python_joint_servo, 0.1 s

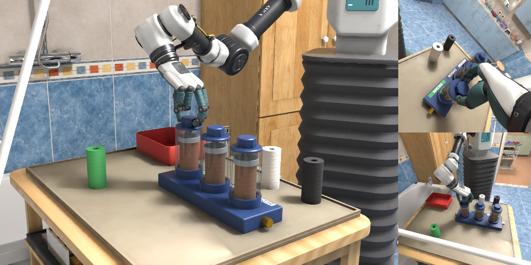R joints 32 31 82 66 -102 -64, 500 -340 990, 0 0 -100, 31 95 0, 41, tips 15 18 125, 24 73 126, 6 74 126, -11 43 56, -22 42 51. Torso joints 447. Base. Camera 1510 112 1244, -89 -38 -25, -39 92 0
arm.servo_j([0.558, 0.547, 1.435, 1.150, -1.786, -1.117])
arm.gripper.move(0.041)
arm.move_thumb(0.015, 0.018, 0.125)
arm.move_index(0.024, 0.073, 0.126)
arm.move_middle(0.006, 0.074, 0.126)
arm.move_ring(-0.011, 0.043, 0.056)
arm.move_little(-0.022, 0.042, 0.051)
torso.move(0.447)
base.move(0.000, 0.000, 0.000)

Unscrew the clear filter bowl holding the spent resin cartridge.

arm.servo_j([0.374, 0.592, 1.681, 1.019, -1.526, -0.616])
arm.gripper.move(0.049)
arm.move_thumb(0.015, 0.013, 0.125)
arm.move_index(0.024, 0.078, 0.125)
arm.move_middle(0.006, 0.079, 0.125)
arm.move_ring(-0.011, 0.042, 0.060)
arm.move_little(-0.022, 0.041, 0.054)
